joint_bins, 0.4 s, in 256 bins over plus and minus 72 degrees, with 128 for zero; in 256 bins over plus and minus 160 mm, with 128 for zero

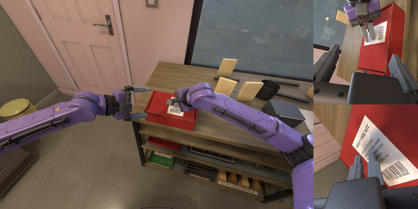R joints 72 45 110 110 -103 -76 148, 593 -87 879, 60 32 -73, -64 -34 -68, 13. L joints 83 65 100 128 -88 -32 -55, 493 45 974, 46 -80 -38, -48 13 -87, 94. Torso joints 621. Base. Head 0 46. Camera 130 0 1338, 70 0 -72, 0 -100 0

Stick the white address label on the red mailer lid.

131 132 129 131 133 126 127 35 128 128 128 128 128 128 128 255 128 128 128 128 128 128
